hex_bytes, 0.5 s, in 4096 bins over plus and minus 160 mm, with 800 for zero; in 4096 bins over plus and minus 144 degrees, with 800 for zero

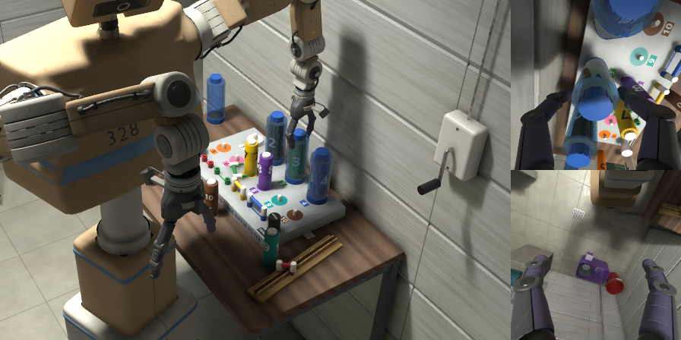R -91 904 943, 0 100 0, 61 0 80, 126, tips 0 -74 146, 0 74 147. L 175 1224 1740, 0 100 0, -63 0 -78, 58, tips 0 37 146, 0 -38 147. Base. Camera 1410, 2 61 79, 100 -4 0

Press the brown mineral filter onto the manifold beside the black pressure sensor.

7FC7F780380080080000080080080080080080062BA025778038017507518008428038007B4804800800800
